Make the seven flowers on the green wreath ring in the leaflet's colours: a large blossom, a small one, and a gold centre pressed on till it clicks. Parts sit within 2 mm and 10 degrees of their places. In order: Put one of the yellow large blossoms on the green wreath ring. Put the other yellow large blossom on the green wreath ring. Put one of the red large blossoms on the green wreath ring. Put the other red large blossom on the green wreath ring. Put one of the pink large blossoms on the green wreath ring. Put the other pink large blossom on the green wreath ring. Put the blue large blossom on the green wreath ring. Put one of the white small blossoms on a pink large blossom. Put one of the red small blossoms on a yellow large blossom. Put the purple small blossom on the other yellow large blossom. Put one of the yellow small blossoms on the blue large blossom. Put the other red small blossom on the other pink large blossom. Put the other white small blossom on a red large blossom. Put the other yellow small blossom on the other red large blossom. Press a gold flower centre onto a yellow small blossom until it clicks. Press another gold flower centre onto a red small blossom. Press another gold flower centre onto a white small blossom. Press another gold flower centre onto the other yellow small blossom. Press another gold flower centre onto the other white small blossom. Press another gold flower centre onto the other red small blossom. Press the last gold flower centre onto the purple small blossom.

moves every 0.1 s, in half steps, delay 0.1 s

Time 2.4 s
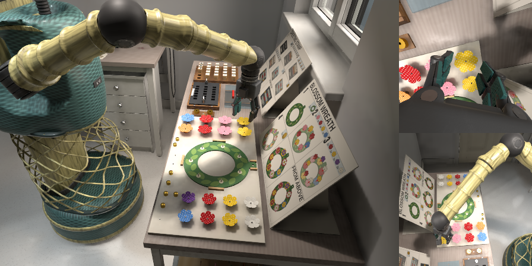C538 R546657486500600500581500442061e454551426

hold
hold
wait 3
R499510503
R500520504500502500500
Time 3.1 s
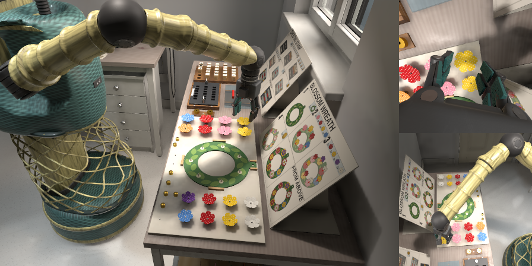C538 R546657486500600500581500442061e455551427

R502528503e510520496
R501528502e509520495
R500522500e506512499
R500514500e503506501
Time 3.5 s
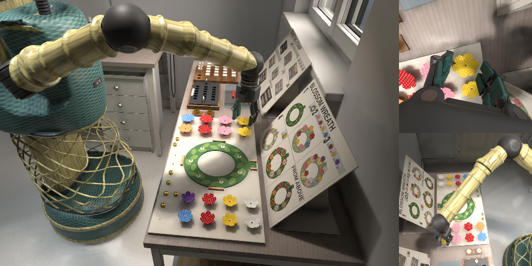C538 R547662486500600500581500441061e456554426

Re500502500
R500502500
hold
hold
R498500501500500500492
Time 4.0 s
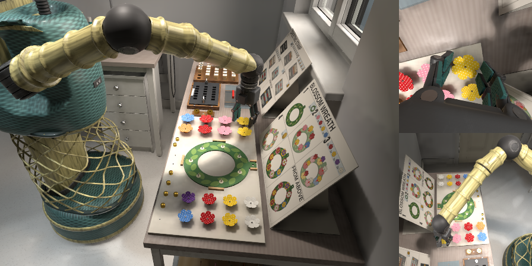C538 R547664487500600500581500441061e457555427

hold
hold
hold
R500494500
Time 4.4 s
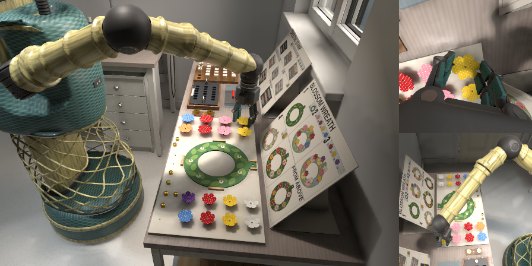C538 R547664487500600500581500441055e456555427

R500484500
R498474489
R493468474
R490470450
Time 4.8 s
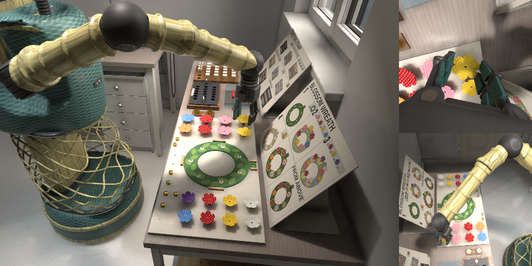C538 R546659484500600500581500441055e454552425

R485480422
R484490404e463498431
R481498397e462504427
R482500401e462502434
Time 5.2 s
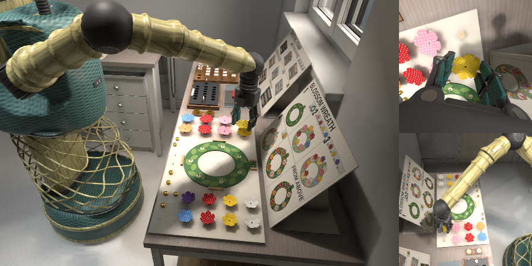C538 R543656468500600500581500441055e449551416

R482500405e462502441
R482500413e466504448
R484502421
R489504436
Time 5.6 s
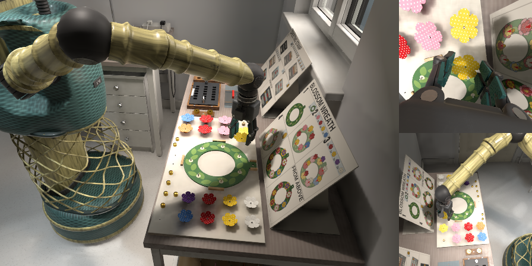C538 R538657446500600501581500441055e439551400

R491506451500498500500
R492510465
R495510477
R497510488498500501500
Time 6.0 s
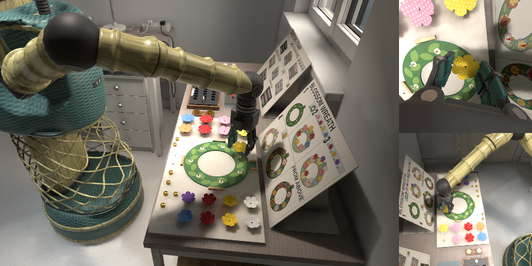C538 R537658438500600501581501442055e436552396

R500508496
R500506500
R500504500
hold
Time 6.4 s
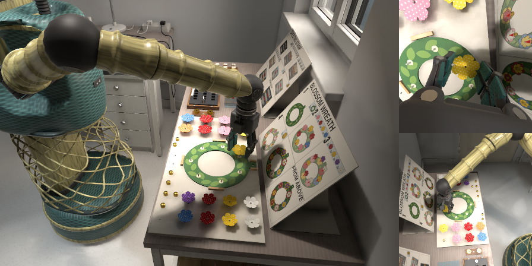C538 R537660437500600500581501442055e436553396

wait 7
R498500501
R498502501
R499504503
R499508503e501510494
R498510501
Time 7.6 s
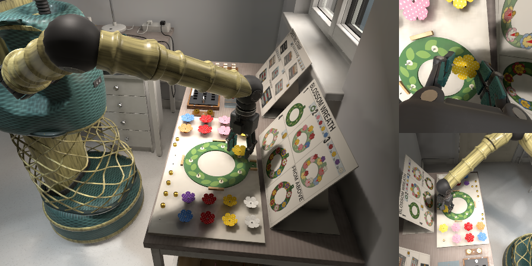C538 R536661437500600500581501442055e436553396

R500512500
R501510502
R501510502
R500510500
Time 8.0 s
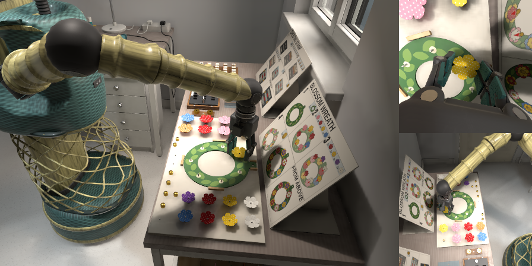C538 R536663437499600500581501442055e437555395

R498510501
R498508501
hold
hold
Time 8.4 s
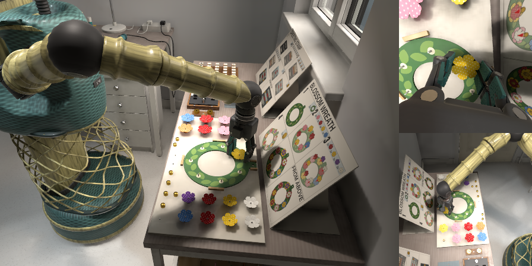C538 R536665437500600500581501442055e437556395

hold
R501500502500500500506
hold
hold
hold
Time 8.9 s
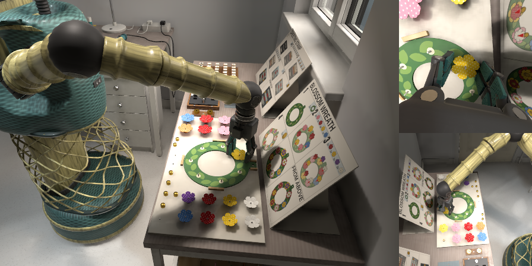C538 R537666437500600500581501442061e437556395

R498494501
R500486500
R500474504500498500500
R502464515500494500500
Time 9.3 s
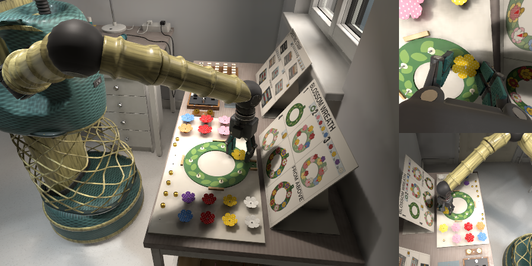C538 R536664437500600500581501442061e437555395

R509462537500490500500
R517470562500488500500e521494530
R520484579500486500500e531500539
R522494585500486500500e536502548
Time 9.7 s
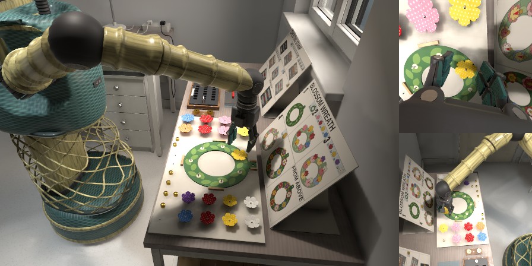C538 R538657445500600501585501447061e438552399

R520498579500486500500e535504546
R516502572500486500500e532506541
R513506560500486500500e527508533
R512508547502486499500
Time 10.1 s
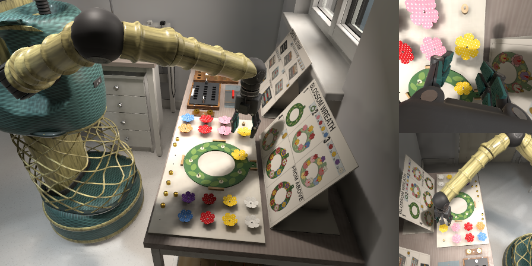C538 R543656461499600500590501457061e446553409

R509508530502488499500
R502510515500490500500
R500508504500490500500
R501506502
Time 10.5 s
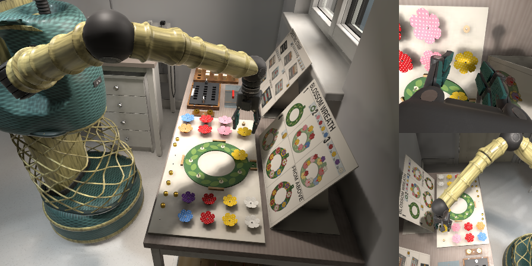C538 R545658468499600500594501465061e450555413

hold
R498500501500498500500
hold
R500500500
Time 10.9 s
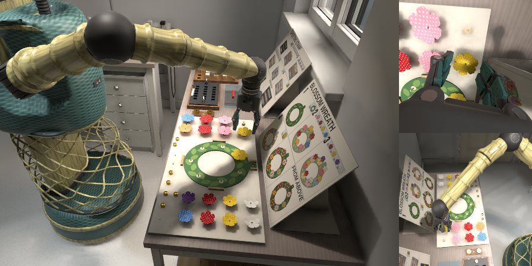C538 R545659469499600500595501468061e450556413

hold
hold
hold
R500504500500502500500
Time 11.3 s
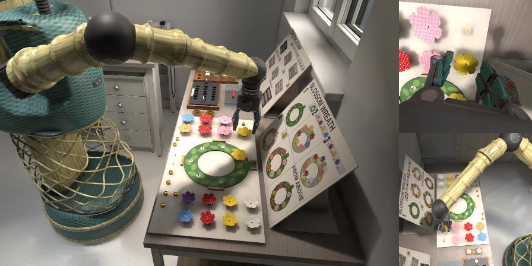C538 R545659469499600500595501468061e450556412

R500512500
R500516500
R500516500
R500512500
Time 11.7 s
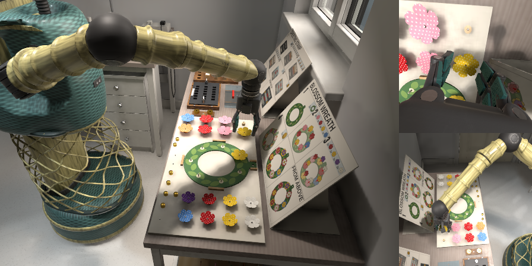C538 R545662469499600500595501468061e451557413

R501508502
R501504502
hold
hold
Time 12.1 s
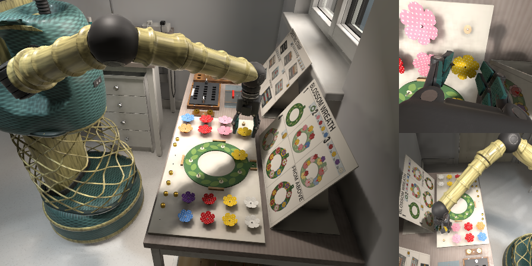C538 R545664469499600500595501468061e451557413

R500500500500500500493
hold
hold
R498500501500500500497
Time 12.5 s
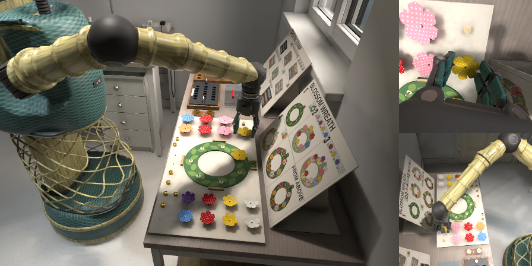C538 R545664469499600500595501468055e451558413

hold
R500500500499500498496
R500498500499500498508
R500490500500500500500
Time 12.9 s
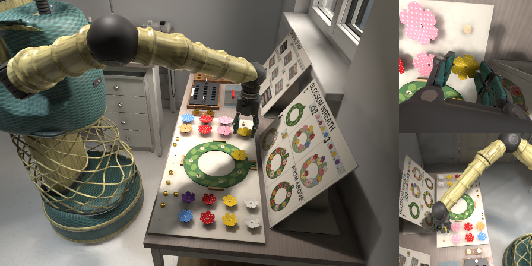C538 R545664469500600500595500468055e451557413

R496478498
R484468489500504500500e480484482
R467466476500508500500
R444476459500508500500
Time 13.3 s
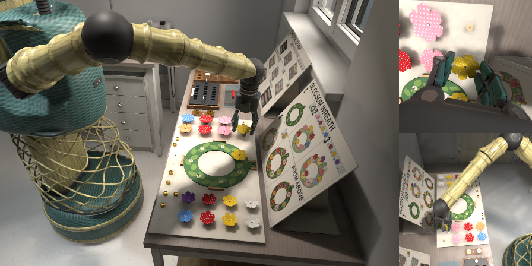C538 R541658466500600500594500465055e447554409

R427486446500508500500
R416494439501510502500e433474433
R412498437499510503500e430480432
R411500435499510503500e428482436
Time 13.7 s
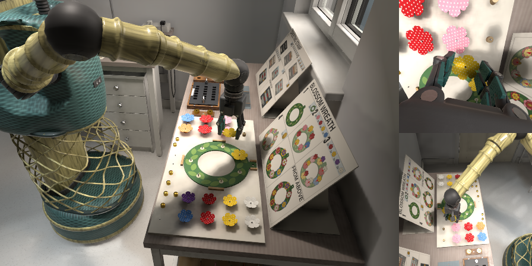C538 R524656454500600500591500459055e432547396

R415500437499510503500e426482440
R418498440499510503500e428486443
R422500442499510503500e428490448
R429504450498510501500e434494454
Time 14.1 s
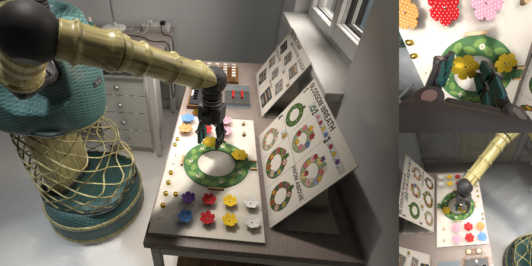C538 R508656443500600501588500453055e420544386

R438504456498510501500
R452506464499510503500
R463510471499510503500
R475512482500508500500
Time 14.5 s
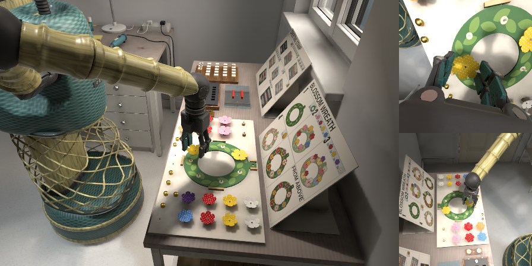C538 R496658434500600501584501446055e407544378

R484512489500508500500
R492510495
R499508498498504501500
R500506500
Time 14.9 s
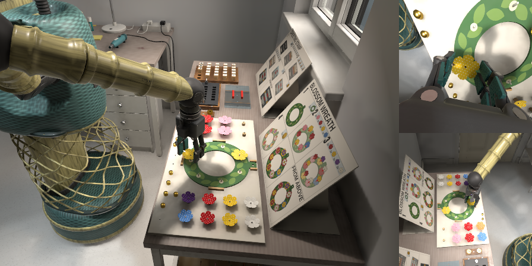C538 R493660432500600501582501442055e404544376

hold
hold
R500500500
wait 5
R499500503
R500502504
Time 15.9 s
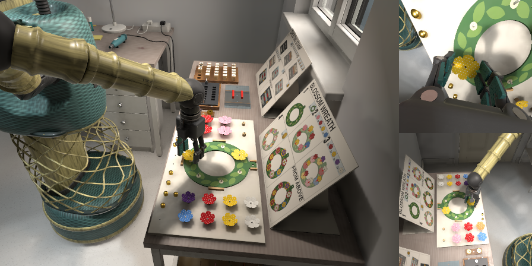C538 R493661431499600500581501442055e405544376

R500504504500498500500
R499508503
R499510503
R500510500
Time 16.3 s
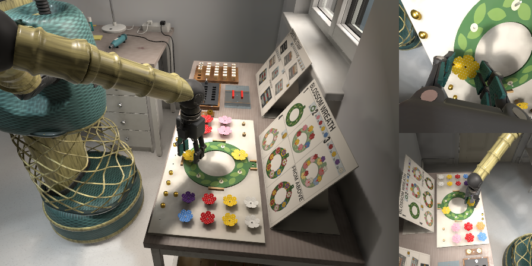C538 R493662432499600500582501442055e406544376

R500508500
R500508500
R501508502
R501510502e501510494
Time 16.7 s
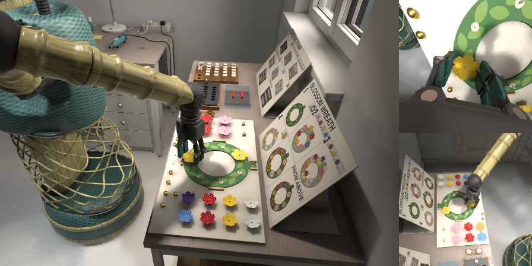C538 R493664432499600500582501442055e407545377

Re500510493
R500504500
hold
hold
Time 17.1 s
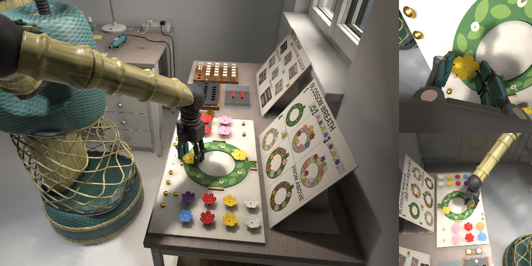C538 R493666432499600500582501442055e407546376

hold
R498498501500500500510
R498498501500500500506
hold
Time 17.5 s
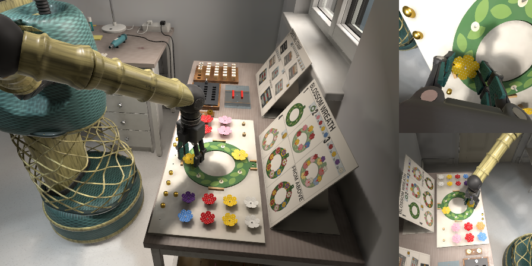C538 R493665432499600500582501442056e407546376

hold
R500494500
R500484500
R504472510500496500500
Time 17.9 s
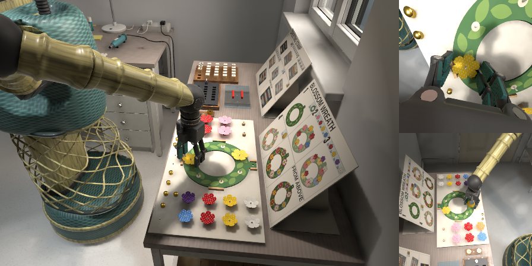C538 R493665432499600500582501442061e406546376

R508460528500490500500
R516462553500484500500
R525474583500482500500e544484541
R531490601500480500500e563490553
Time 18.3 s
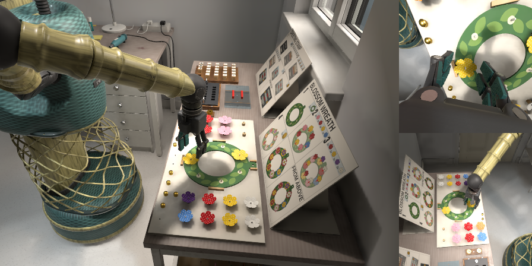C538 R495657440500600500586501449061e411542382

R531498605500480500500e569494559
R528500600500480500500e565496556
R526500588502480499500e555500551
R522504574502480499500e547504542
